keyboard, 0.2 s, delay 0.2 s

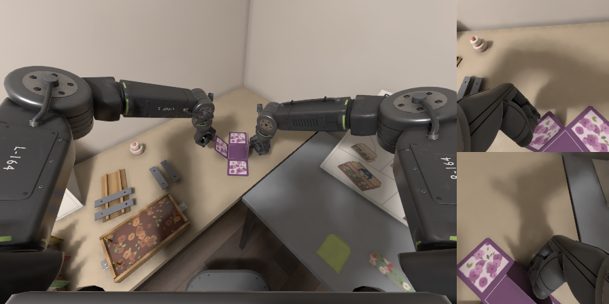R 91 515 453, -64 75 16, 77 63 9, 0, tips 18 37 68, 15 40 104, 5 36 62, -8 33 56, -19 32 50. L -60 479 459, 58 81 12, 82 -56 -13, 0, tips 18 -37 68, 15 -40 105, 5 -36 62, -8 -34 55, -19 -33 50. Base. Head 0 50. Camera 534, 0 77 64, 100 0 0

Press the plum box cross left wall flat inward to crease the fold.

L> d9 r5 s1
